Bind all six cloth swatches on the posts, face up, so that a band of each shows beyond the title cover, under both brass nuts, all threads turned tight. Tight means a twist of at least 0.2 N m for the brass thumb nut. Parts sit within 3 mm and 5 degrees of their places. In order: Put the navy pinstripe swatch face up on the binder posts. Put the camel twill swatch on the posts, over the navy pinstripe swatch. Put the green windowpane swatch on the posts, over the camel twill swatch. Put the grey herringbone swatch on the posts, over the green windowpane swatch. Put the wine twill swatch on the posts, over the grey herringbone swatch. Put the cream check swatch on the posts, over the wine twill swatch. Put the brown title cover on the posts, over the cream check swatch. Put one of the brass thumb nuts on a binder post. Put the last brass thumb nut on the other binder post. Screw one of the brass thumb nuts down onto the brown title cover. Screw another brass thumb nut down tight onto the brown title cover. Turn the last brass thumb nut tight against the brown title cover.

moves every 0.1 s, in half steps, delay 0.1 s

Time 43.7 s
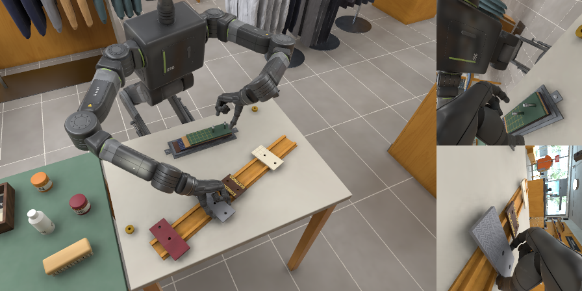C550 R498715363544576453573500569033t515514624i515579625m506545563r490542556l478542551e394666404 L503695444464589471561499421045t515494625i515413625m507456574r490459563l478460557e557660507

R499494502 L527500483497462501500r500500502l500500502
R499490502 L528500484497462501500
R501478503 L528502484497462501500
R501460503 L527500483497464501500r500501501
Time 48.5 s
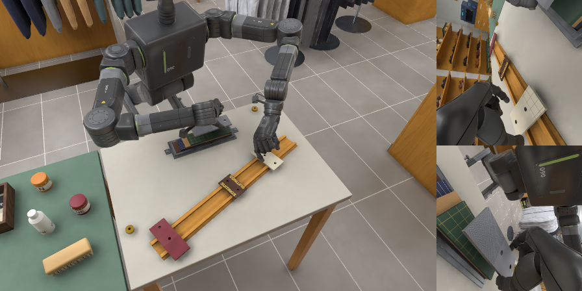C550 R497701447552582523461500592033t515514624i515579625m506545563r490542556l478542551e410662404 L542708415536585461573500568045t515494625i515413625m507456574r490460566l479461559e566653522

R500506504
R499506502
hold
hold
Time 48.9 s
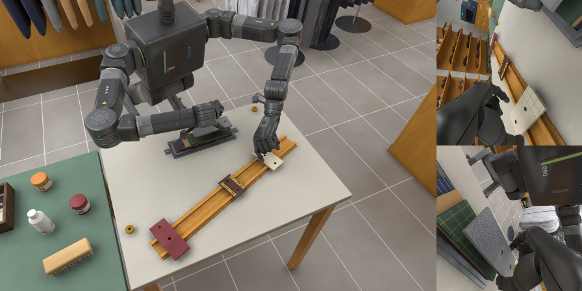C550 R498702448552582523461499592033t515514624i515579625m506545563r490542556l478542551e410663404 L542708415536585461573500568045t515494625i515413625m507456574r490460566l479461559e566653522

R499498502
hold
hold
R498502499508500497500
R497508497516500494500
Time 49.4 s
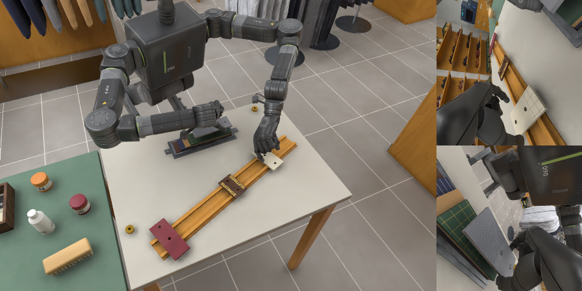C550 R498703448552582524461498592033t515514624i515579625m506545563r490542556l478542551e410663404 L542708415536585461573500568045t515494625i515413625m507456574r490460566l479461559e566653522

R495516496513500495500
R496518498
R499510502
hold
